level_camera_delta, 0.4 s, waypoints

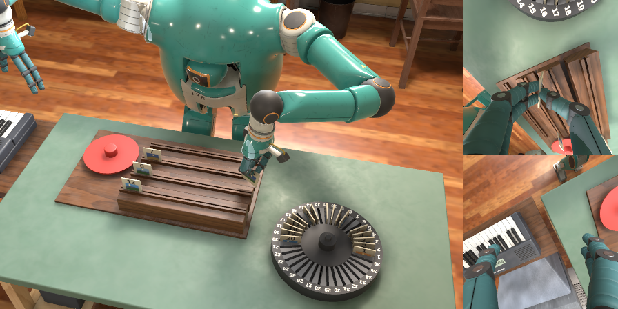R -587 846 1141, 0 100 0, 80 0 -60, 126, tips 0 -75 146, 12 74 147, -12 74 147. L 55 918 858, -9 99 14, -66 4 -75, 0, tips 0 5 145, 12 -8 146, -12 -8 146. Base. Camera 1039, 0 71 70, 100 0 0

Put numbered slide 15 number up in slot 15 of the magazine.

R500500500500500500500i500500500m500500500 L612502417507526503500t500470478i500527485m500524486 B500500500
